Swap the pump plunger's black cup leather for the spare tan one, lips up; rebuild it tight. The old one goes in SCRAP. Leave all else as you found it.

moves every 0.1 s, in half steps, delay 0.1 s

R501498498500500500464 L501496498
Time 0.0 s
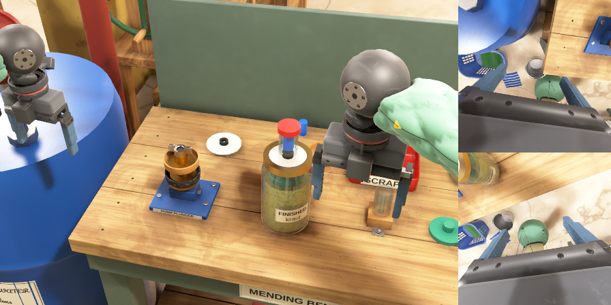C539 R545657410500600500593500464110e621620310 L405676474500600500593500464110e302641402

R488500509500508500500
R468504527500520500500
R444506548500532500500
R427510566500540500500e443474585
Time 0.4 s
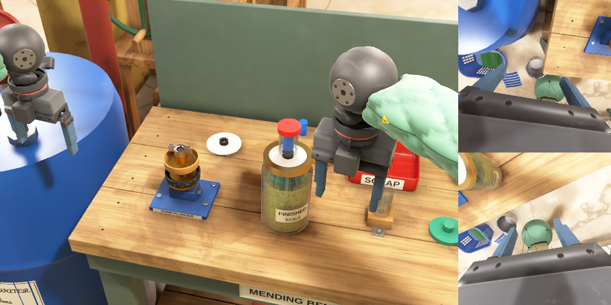C539 R540658414500600499589500455074e618619314 L405676474500600500593500464110e302641402

R417510574502546501500e432470592
R414510575502548501500e428474592 L500496496
R414510575502550501500e422480594
R413512577502550501500e415484594
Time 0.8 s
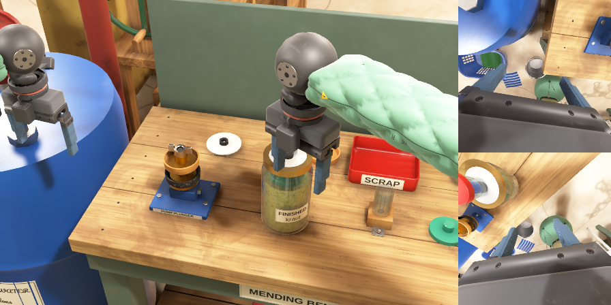C539 R522661430500600499569500428074e606613331 L405677474500600500593500464110e302641402

R416512576503550499500e413488590
R413512577503550499500e408490590
R413510577502550501500e405494588
R415510578502550501500e401498583 L502496497
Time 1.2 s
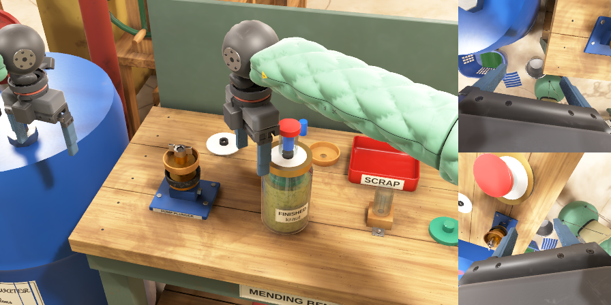C539 R504664447500600500538499408074e588608348 L405676474500600500593500464110e302641402

R415510578502550501500e394504582
R416510576502548501500e392508578
R414510575502548501500e389514574
R419510571502546501500e390518570
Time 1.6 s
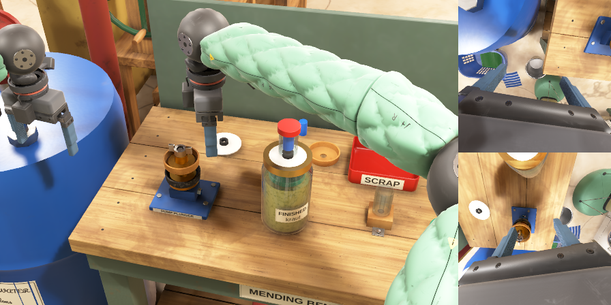C539 R485667465500600499502499400074e567606363 L405676474500600500593500464110e302641402

R430510564503540499500
R447506548503532499500
R470502527502520501500
R490496508
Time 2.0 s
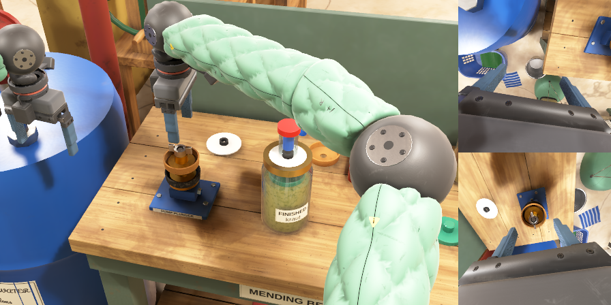C539 R471669477500600500475500403074e547608374 L405677474500600500593500464110e302641403

hold
hold
R502498497
hold
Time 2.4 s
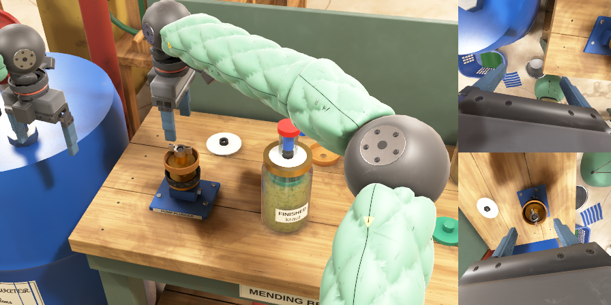C539 R470669478500600500473500404074e546608375 L405676474500600500593500464110e302641403

hold
R503494495
hold
hold
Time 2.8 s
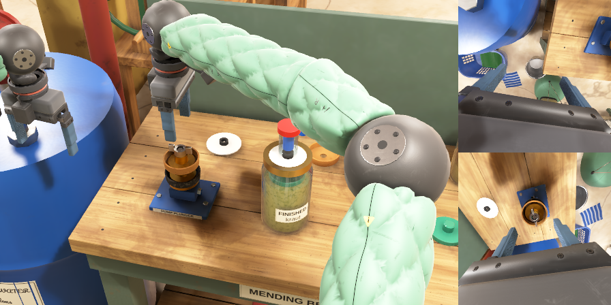C539 R470669478500600500473500404074e546608375 L405676474500600500593500464110e302641402

hold
R501502498
R501518498
R498538499500498500500
R498554499
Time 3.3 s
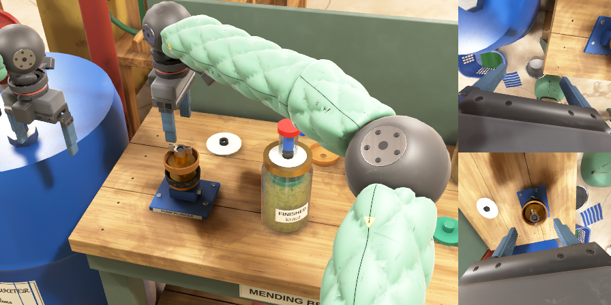C539 R470670478500600500473500404074e546609375 L405676474500600500593500464110e302641403

R499558497
R502548497
R502536497e488524516
R500518496e485518514
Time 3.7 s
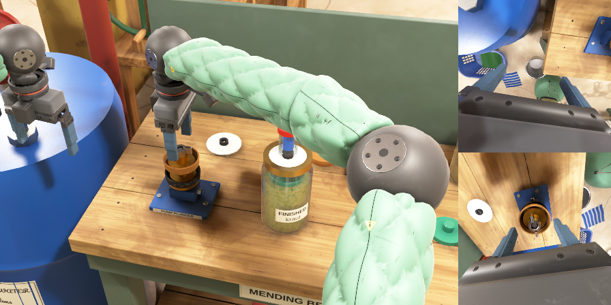C539 R470683478500600500474500403074e548614377 L405676474500600500593500464110e302641403

R499504497
hold
R501496498500500500460
R502496497500500500460
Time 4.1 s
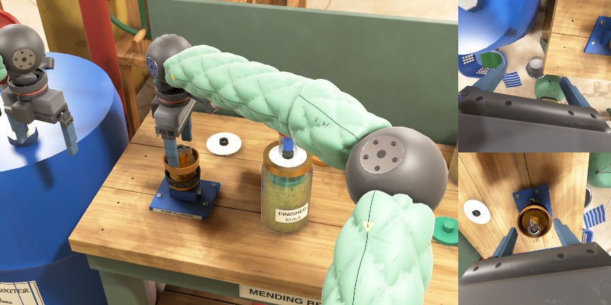C539 R470685478500600500474500403074e547615377 L405676474500600500593500464110e302641402

R502496497500500500460
R502496497500500500460
R501496498500500500460
R501498498500500500466
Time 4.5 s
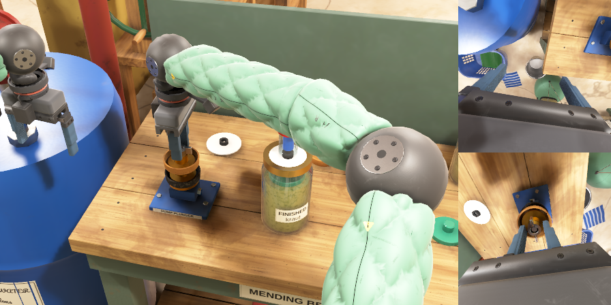C539 R470685478500600500474500403033e547615377 L405676474500600500593500464110e302641403

hold
hold
R500498496500492500500
R500498496500454500500
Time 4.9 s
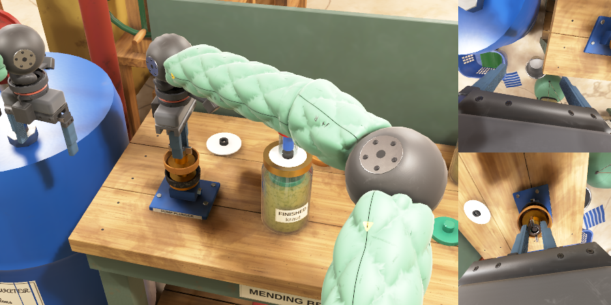C539 R470685478500600500475500403025e547615377 L405676474500600500593500464110e302641403

R500498496500412500500
R500498496500394500500e502544520
R500498496500388500500
R500498496500388500500
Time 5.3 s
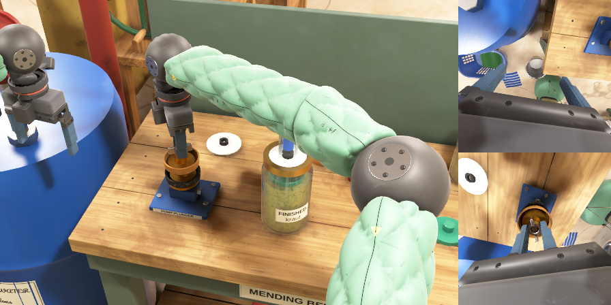C539 R470685478500600500537500407025e550619379 L405676474500600500593500464110e302641403

R500498496500390500500e501546519
R500498496499388502500
R500498496499398502500e495538516
R500498496500434500500
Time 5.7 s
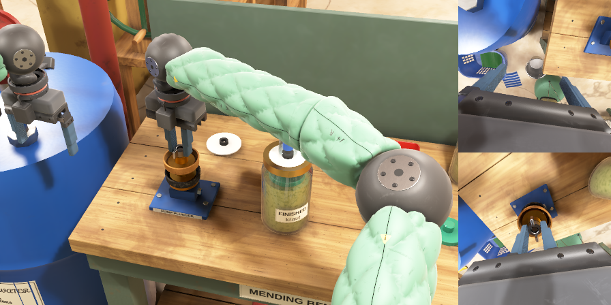C539 R470685478500600500592500462025e552626381 L405676474500600500593500464110e302641402

R500498496500472500500
hold
hold
R517496491500500500537
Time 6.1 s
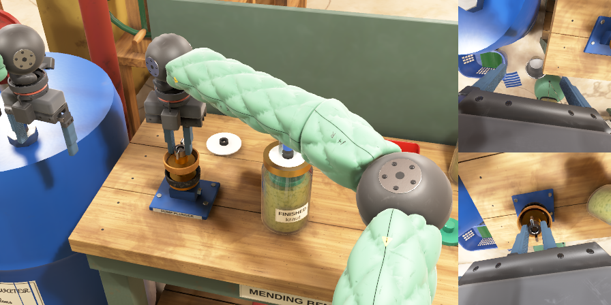C539 R470685478500600500598500481025e553627381 L405676474500600500593500464110e302641402

R527492486500502500500
R526492467498510499500
R524492447498518499500
R520492449500522500500
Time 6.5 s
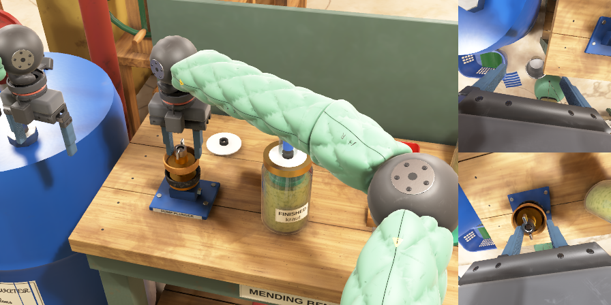C539 R473685474500600500597500477059e557627379 L404677474500600500593500464110e302641402

R528496463500524500500
R535498483498524499500
R538498499498524499500
R533498515500524500500
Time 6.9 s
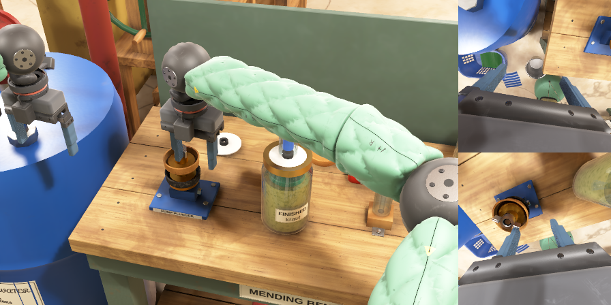C539 R479684468500600500592500460062e564624374 L404676474500600500593500464110e302641402

R525498524500524500500e483508513
R512496530500524500500e470508520
R500496535500524500500e460510525
R482496531500524500500
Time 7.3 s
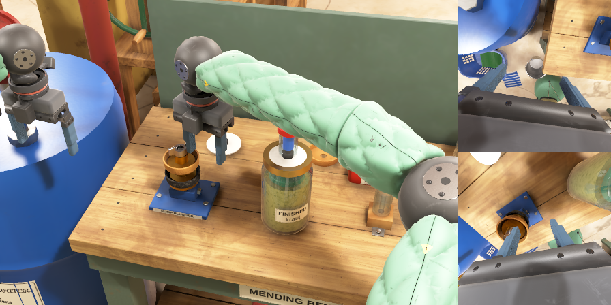C539 R483684474500600500583500445062e564624375 L405676474500600500593500464110e302641403

R465496521500524500500
R453496501503524499500
R453496482503524499500
R456496468502524501500
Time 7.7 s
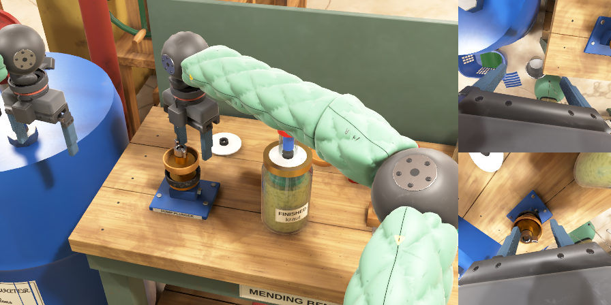C539 R476684477500600500572500430062e556623378 L405677474500600500593500464110e302641403

R462496462499522502500
R477496456500522500500
R494496450500524500500
R514496452500524500500e520490486
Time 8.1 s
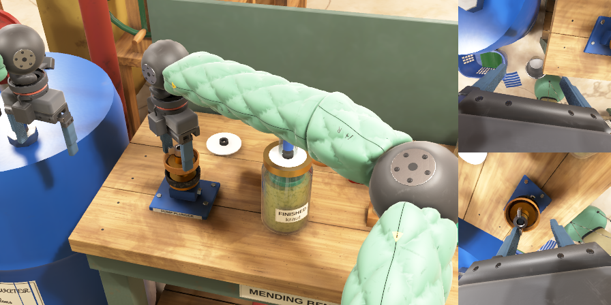C539 R469684470501600500559500419062e555620377 L405676474500600500593500464110e302641402

R527496462499522502500e520492486
R533494482499524502500
R538496502500524500500
R535496516500524500500
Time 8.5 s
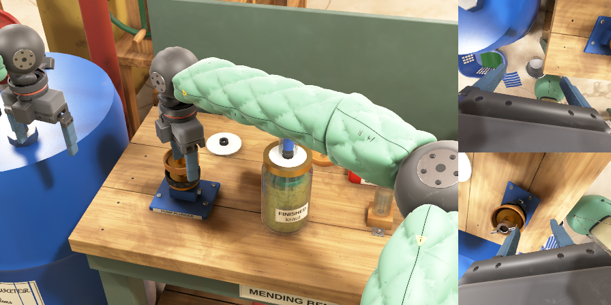C539 R474684464500600500543500410062e561616372 L405676474500600500593500464110e302641403

R531496523500524500500
R517496531500524500500
R497496537500524500500
R475498532501524498500
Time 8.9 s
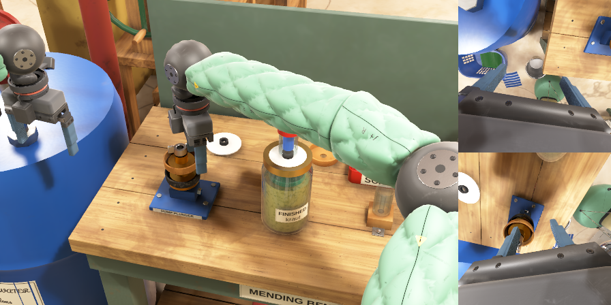C539 R479684470499600500527500404061e561616372 L405676474500600500593500464110e302641403

R459498522501524498500
R453496510500524500500
R451496497502522501500
R451496481502522501500e460494514
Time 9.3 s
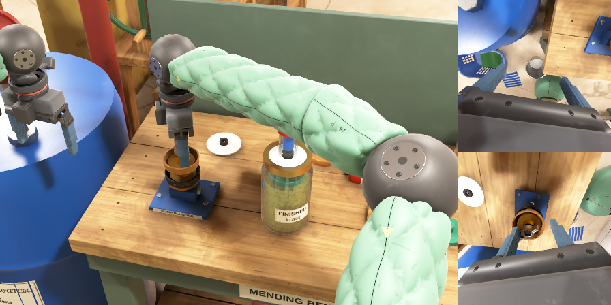C539 R471684475500600499509499400062e552617376 L405676474500600500593500464110e302641403

R458496469502522501500
R473494459500524500500
R492494451500524500500
R513494461500524500500
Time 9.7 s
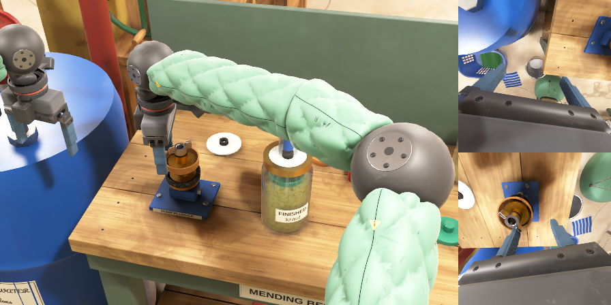C539 R463684468500600500492500400062e549612376 L404676474500600500593500464110e302641402

R530498473500524500500
R537498484499524502500
R536496493499522502500
R533496510500522500500
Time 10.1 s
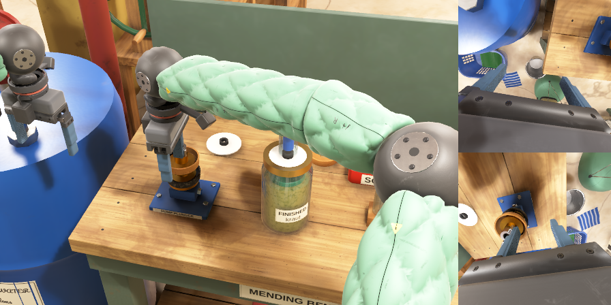C539 R468684464500600500475500403062e554609372 L405676474500600500593500464110e302641403

R526496527500524500500
R510496538500524500500
R495498544501524498500e451516529
R478498538501526498500e440514532
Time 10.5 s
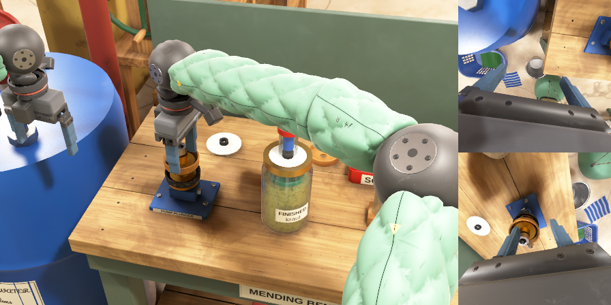C539 R472683470500600500458500409061e554610372 L405676474500600500593500464110e302641402

R465496528500522500500e442516531
R476496514502514501500
hold
hold
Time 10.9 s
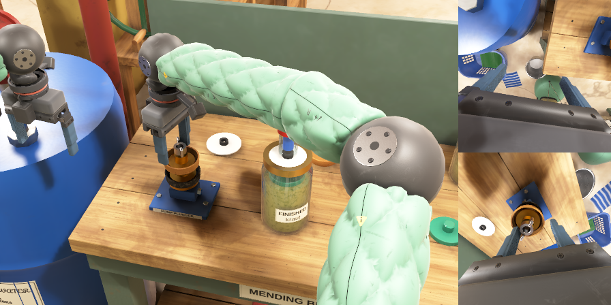C539 R467683476500600500446500416062e545610375 L405676474500600500593500464110e302641403

hold
hold
R499496497
R498494499
hold
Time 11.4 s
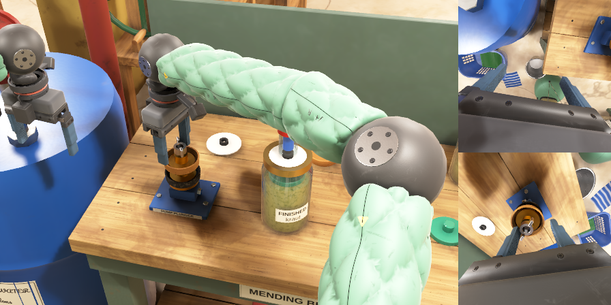C539 R467683475500600500446500416062e545609375 L405676474500600500593500464110e302641403

hold
R500496496
hold
hold
R479496504500510500500
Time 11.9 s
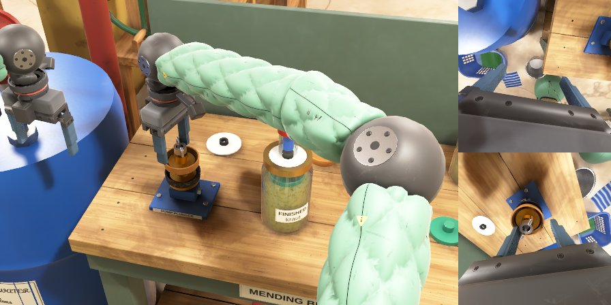C539 R467683476500600500446500416062e545609375 L405676474500600500593500464110e302641403

R459496506500518500500
R449496491500522500500
R460496474500524500500
R482496464500524500500
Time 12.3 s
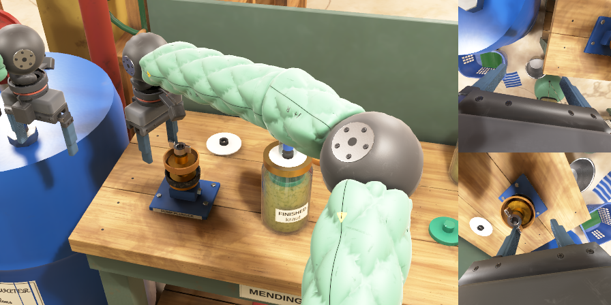C539 R459683475500600500435500424062e539609377 L404677474500600500593500464110e302641402

R501496459500524500500
R515496462500524500500
R522496471499522502500
R532496481499522502500e510498494
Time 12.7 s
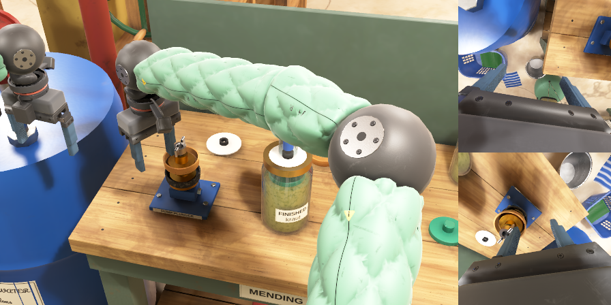C539 R459683468500600500423500436062e541604374 L405676474500600500593500464110e302640403

R540498495500524500500
R538496515500524500500
R532496533500524500500
R517496542500526500500
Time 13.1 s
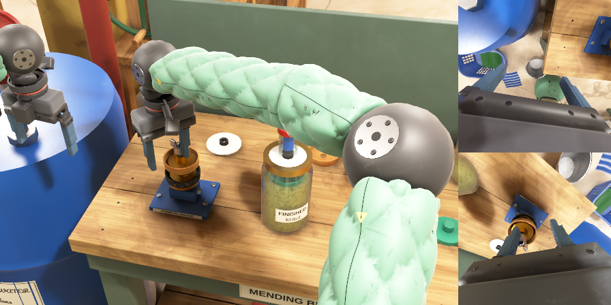C539 R466683469499600500413500450061e544602371 L405676474500600500593500464110e302641403

R502496545501522498471
R506500534501514498500
R518502520
R519502507
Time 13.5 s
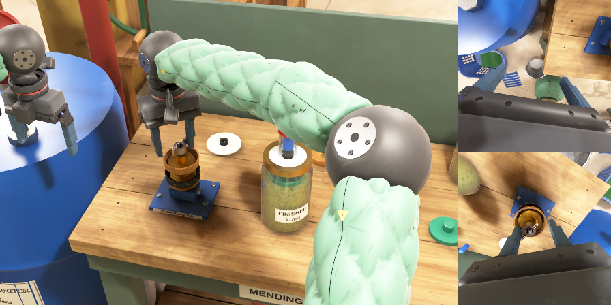C539 R468683477500600500407500463045e540604374 L405677474500600500593500464110e302641403

R508498498
hold
R500496496500500500468
hold
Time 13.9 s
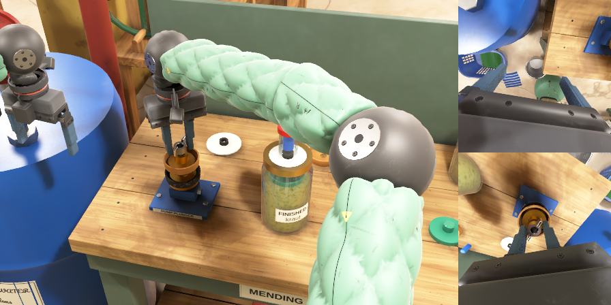C539 R470683478500600500407500462026e541605374 L405676474500600500593500464110e302641403

hold
hold
R499496497500492500500
R499496497500460500500
R499496497500424500500e504538521
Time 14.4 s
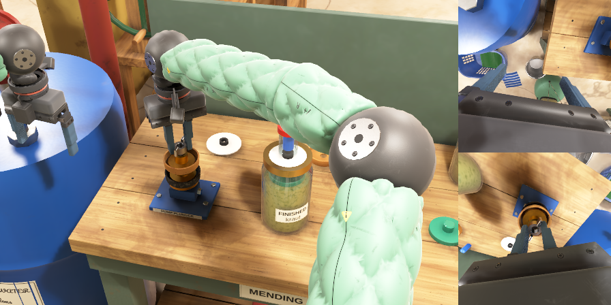C539 R470683478500600500408500460025e541605374 L405676474500600500593500464110e302641403

R499494497500408500500
R498494496500402500500
R498492496500404500500e507548523
R498492496499404502500e504544521
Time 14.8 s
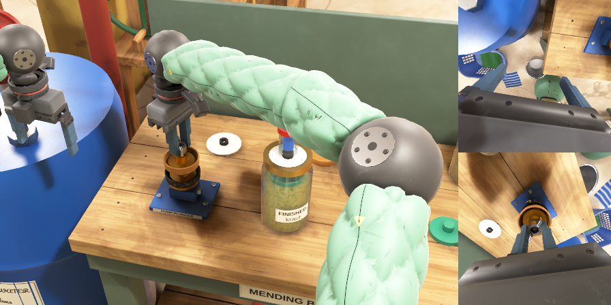C539 R470683478501600500449500414025e545611376 L405676474500600500593500464110e302641402

R499492495499402502500e504544521
R499490495499402502500e502542520
R499490495499402502500e500542521
R499490495499402502500
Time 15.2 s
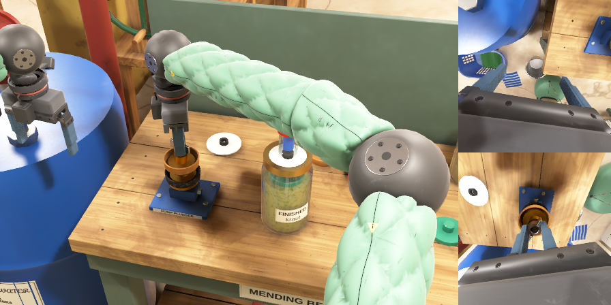C539 R470683478501600500517500401025e549617378 L405676474500600500593500464110e302641402

R499488495499404502500
R499488495499410502500
R500494496500444500500
hold
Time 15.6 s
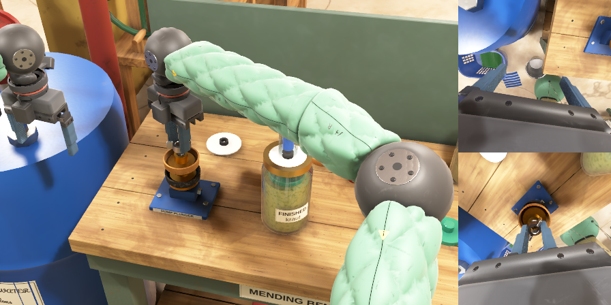C539 R470682478500600500577500436025e552623380 L405676474500600500593500464110e302641402

R500498500500496500500
hold
hold
hold
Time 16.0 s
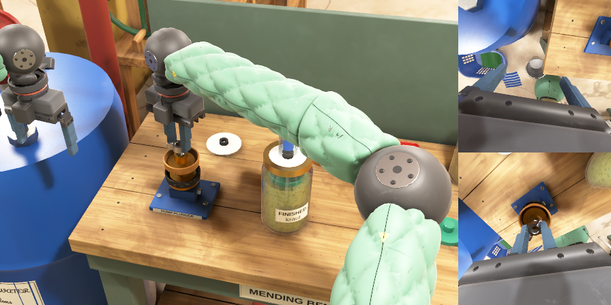C539 R470682478500600500582500443025e552624380 L405676474500600500593500464110e302641402

hold
R503496495
hold
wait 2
R502486497
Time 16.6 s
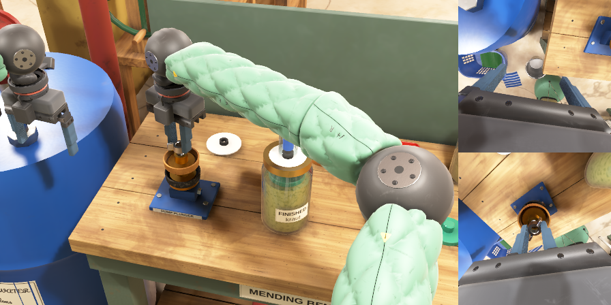C539 R470682478500600500582500443025e552624380 L405676474500600500593500464110e302641403

R499476502
R488476525500490500500e450508522
R473486554500478500500
R459494578501470498500
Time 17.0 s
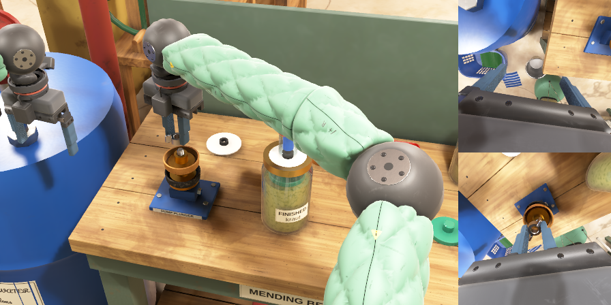C539 R468679482500600500585500448025e549623381 L405676474500600500593500464110e302641402

R454502591501466498500
R456524588503468499500
R464548574502472501500
R479578543503482499500
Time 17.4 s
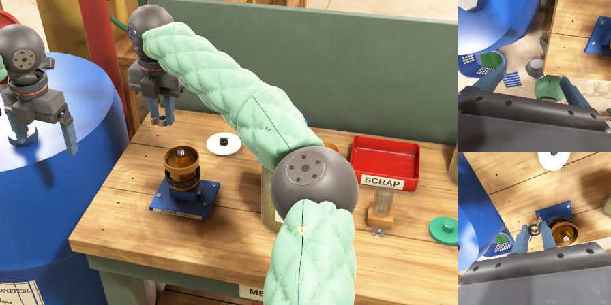C539 R458682501500600499595500469025e526631390 L404677474500600500593500464110e302641403

R493598517503492499500
R501608503
R501606498
R499592497
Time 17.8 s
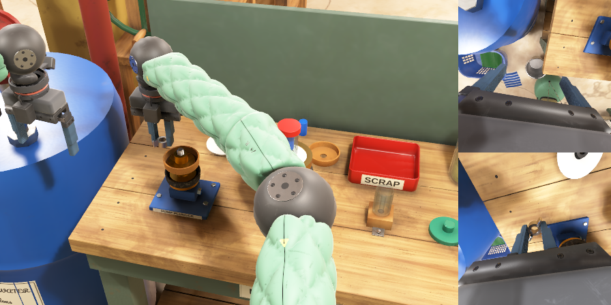C539 R457704505500600500597500474025e520644394 L405676474500600500593500464110e303640403

R500568496e480548511
R500538496
R502516497500500500537
hold
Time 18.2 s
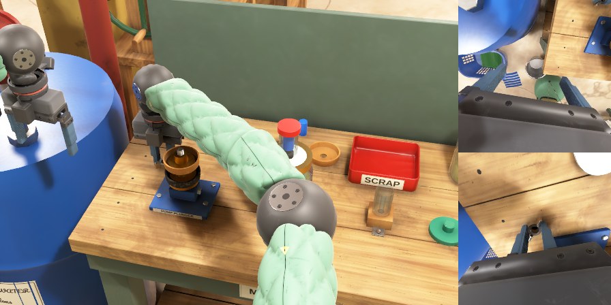C539 R456717505500600500597500475025e521651396 L404676474500600500593500464110e302641402

hold
hold
hold
hold
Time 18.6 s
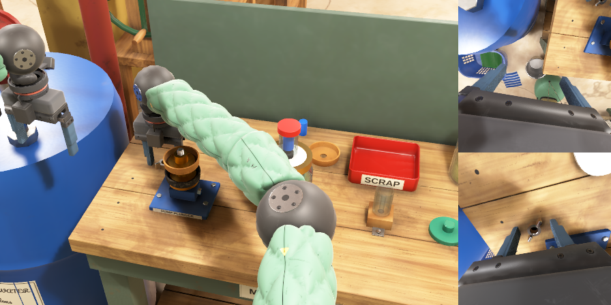C539 R456717506500600500597500475062e521652396 L405676474500600500593500464110e302641403

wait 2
R500468496502500501500
R500436496
R502410497
R500398496
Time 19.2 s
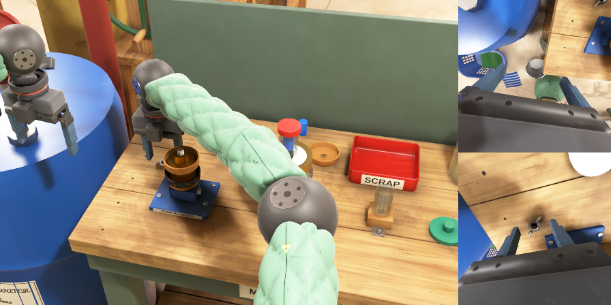C539 R456711505500600500597500475062e521648395 L405676474500600500593500464110e302641403

R500392496
R502398492500500500536
R512402475
R523414453
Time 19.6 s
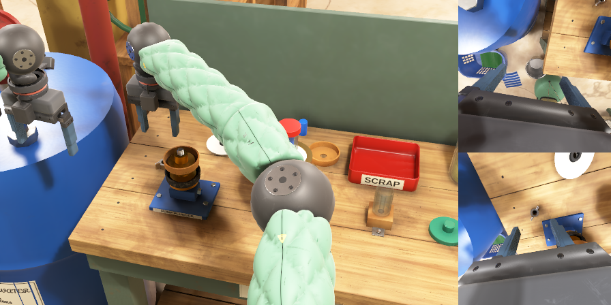C539 R456690505500600500597500474062e519639393 L405676474500600500593500464110e302641403

R536446431e563462479
R543472414
R548494405
R542508411
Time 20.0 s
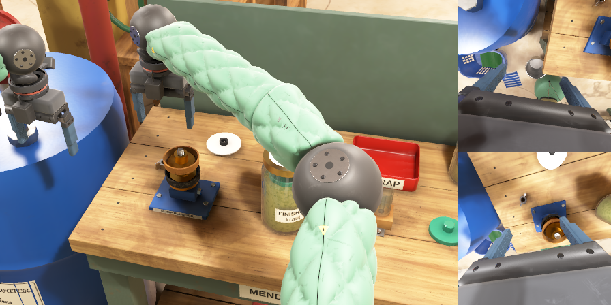C539 R463678492500600501597500474098e536627386 L405676474500600500593500464110e303641403

R530534437
R517560463
R506568482
R501552494e495530513
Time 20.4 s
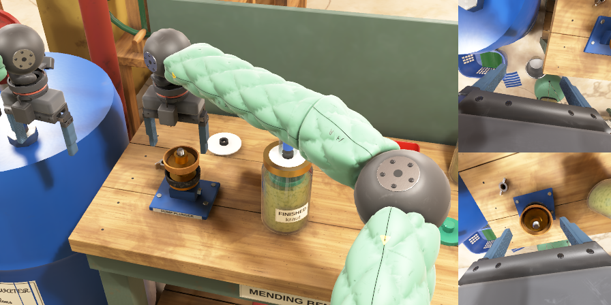C539 R469685478500600501597500475098e552627381 L405676474500600500593500464110e302641402

R500528496
hold
hold
R501496498500500500470
